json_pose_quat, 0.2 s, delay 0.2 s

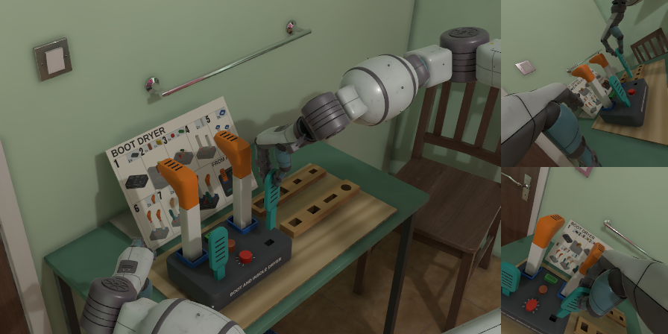R 744 -137 282, 6 -2 -100, 94 -34 7, 6, tips 22 41 153, 33 65 155, 6 70 155. L 867 248 213, 18 -38 -91, -38 82 -42, 119, tips 22 14 152, 30 -130 154, 6 -130 154. Base. Camera 271 1013 1183, 34 -74 -58, -91 -42 0
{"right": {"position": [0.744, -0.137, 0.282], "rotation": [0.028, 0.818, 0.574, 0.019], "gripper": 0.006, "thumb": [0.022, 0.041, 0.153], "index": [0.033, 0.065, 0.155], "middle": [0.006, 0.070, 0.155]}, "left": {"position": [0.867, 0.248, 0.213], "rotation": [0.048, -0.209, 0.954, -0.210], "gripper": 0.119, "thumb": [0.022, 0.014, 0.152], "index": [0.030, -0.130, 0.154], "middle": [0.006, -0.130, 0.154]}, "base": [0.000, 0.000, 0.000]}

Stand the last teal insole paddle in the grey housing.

{"right": {"position": [0.743, -0.127, 0.250], "gripper": 0.000, "thumb": [0.028, 0.071, 0.142], "index": [0.029, 0.046, 0.146], "middle": [0.007, 0.061, 0.150]}, "left": {"position": [0.867, 0.247, 0.213], "rotation": [0.048, -0.210, 0.954, -0.210]}}
